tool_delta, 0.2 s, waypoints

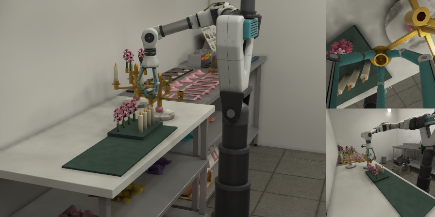R -59 587 2408, 1 100 2, 99 -1 12, 23, tips 0 -17 199, 16 10 199, -16 10 199. Base. Camera 728, 0 26 97, 100 0 0

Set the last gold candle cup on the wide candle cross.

R499502501500500500485t500510497i485493495m514493495 B500500500
